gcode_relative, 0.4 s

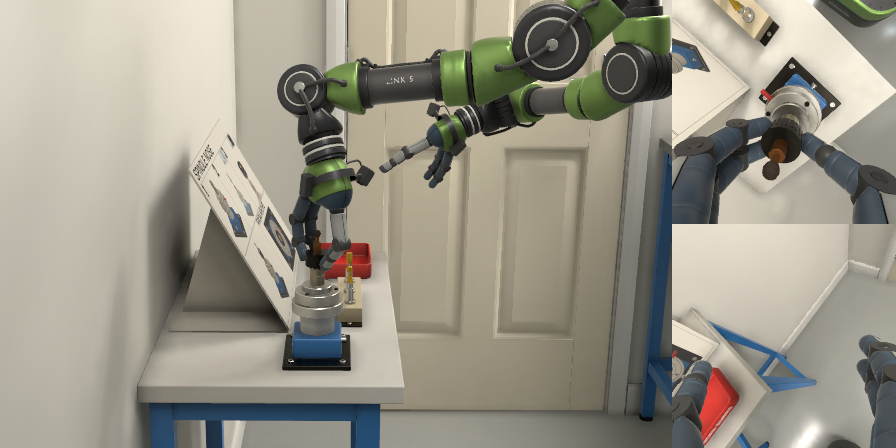R 377 -494 139, 58 -35 -74, -75 -57 -32, 126, tips 0 -75 146, 12 74 147, -12 74 147. L 629 72 158, 9 -16 -98, -46 87 -18, 23, tips 0 21 144, 12 -19 146, -12 -19 146. Base. Camera 789 1486 626, -13 -95 -28, -99 13 0

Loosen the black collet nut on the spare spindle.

T2 G91 G1 X-1.1 Y-0.8 Z0.2 A0.3 B-0.1 C48.8 S8.5
